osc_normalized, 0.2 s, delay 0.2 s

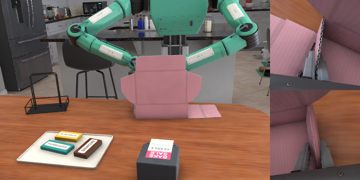R 526 -238 38, 47 0 -88, -1 -100 0, 20. L 545 -20 19, 53 15 -84, 26 -97 -1, 3. Base. Camera 1712 -165 542, -94 -6 -33, -5 100 -5

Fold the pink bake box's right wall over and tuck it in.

[-0.002, 0.000, 0.002, -0.002, 0.000, 0.005, 0.71, 0.000, 0.000, 0.000, 0.000, 0.000, 0.000, 0.91, 0.000, 0.000, 0.000]
